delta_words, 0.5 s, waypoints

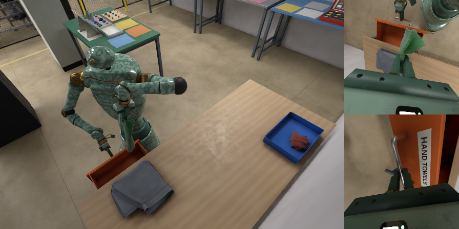R -538 1275 719, 44 71 -55, 46 -71 -54, 12. L -342 856 729, -22 96 -20, 74 30 61, 10. Base. Camera 1975, -5 75 66, 100 6 0

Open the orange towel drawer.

R left 12 away 16 tipaway 1 close 6 L up 1 away 1 tipaway 0 close 5 B500500500
